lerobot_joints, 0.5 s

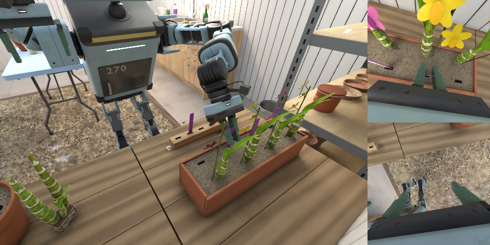R joints 29 130 35 124 140 -90 47, 325 -285 354, 0 0 -100, 0 -100 0, 110. L joints 129 19 -106 71 -110 59 -119, 733 113 142, 59 -1 -80, -2 -100 -1, 17. Torso joints 363. Base. Camera 980 -227 501, -67 43 -60, 54 84 0
{"right_j1.pos": 29.3, "right_j2.pos": 130.2, "right_j3.pos": 34.6, "right_j4.pos": 123.6, "right_j5.pos": 140.3, "right_j6.pos": -89.6, "right_j7.pos": 46.7, "right_grip.pos": 100, "left_j1.pos": 129.0, "left_j2.pos": 18.6, "left_j3.pos": -106.1, "left_j4.pos": 71.5, "left_j5.pos": -109.8, "left_j6.pos": 59.2, "left_j7.pos": -119.1, "left_grip.pos": 16, "t1.pos": 363.3, "forward.pos": 0.0, "left.pos": 0.0, "turn_left.pos": 0.0}

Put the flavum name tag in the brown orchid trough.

{"right_j1.pos": 29.3, "right_j2.pos": 130.2, "right_j3.pos": 34.6, "right_j4.pos": 123.6, "right_j5.pos": 140.3, "right_j6.pos": -89.6, "right_j7.pos": 46.7, "right_grip.pos": 100, "left_j1.pos": 128.4, "left_j2.pos": 18.7, "left_j3.pos": -106.1, "left_j4.pos": 71.4, "left_j5.pos": -110.0, "left_j6.pos": 58.6, "left_j7.pos": -118.9, "left_grip.pos": 29, "t1.pos": 363.3, "forward.pos": 0.0, "left.pos": 0.0, "turn_left.pos": 0.0}
